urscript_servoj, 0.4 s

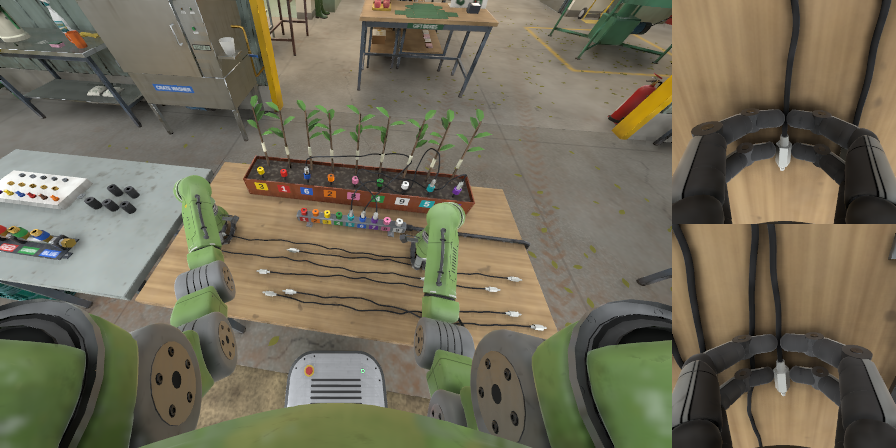R joints 14 -16 54 68 49 -133 42, 460 -289 797, 1 0 -100, 99 -12 1, 2, tips 18 -13 130, 18 5 131, -18 13 130, -18 -18 130. L joints 25 22 28 50 42 -123 9, 555 415 797, 1 0 -100, -99 15 -1, 1, tips 18 10 131, 18 -8 131, -18 -16 130, -18 15 130. Torso joints 687. Base. Head 0 55. Camera 102 0 1523, 58 0 -82, 0 -100 0
servoj([0.2386, -0.2844, 0.9444, 1.1838, 0.8560, -2.3166, 0.7368]) # right
rq_move(251) # right
set_thumb([0.018, -0.013, 0.130]) # right
set_index([0.018, 0.005, 0.131]) # right
set_middle([-0.018, 0.013, 0.130]) # right
set_ring([-0.018, -0.018, 0.130]) # right
servoj([0.4295, 0.3780, 0.4871, 0.8677, 0.7416, -2.1401, 0.1602]) # left
rq_move(253) # left
set_thumb([0.018, 0.010, 0.131]) # left
set_index([0.018, -0.008, 0.131]) # left
set_middle([-0.018, -0.016, 0.130]) # left
set_ring([-0.018, 0.015, 0.130]) # left
set_torso([0.687])
set_base([0.000, 0.000, 0.0000])
set_head([0.0012, 0.9583])

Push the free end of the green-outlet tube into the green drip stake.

servoj([0.2377, -0.2868, 0.9384, 1.1843, 0.8498, -2.3113, 0.7327]) # right
rq_move(254) # right
set_thumb([0.018, 0.012, 0.111]) # right
set_index([0.018, -0.028, 0.097]) # right
set_middle([-0.018, -0.021, 0.100]) # right
set_ring([-0.018, 0.017, 0.101]) # right
servoj([0.4274, 0.3756, 0.4814, 0.8664, 0.7340, -2.1336, 0.1580]) # left
rq_move(255) # left
set_thumb([0.019, -0.015, 0.109]) # left
set_index([0.018, 0.027, 0.095]) # left
set_middle([-0.018, 0.021, 0.098]) # left
set_ring([-0.018, -0.021, 0.099]) # left
set_base([0.000, 0.000, 0.0002])
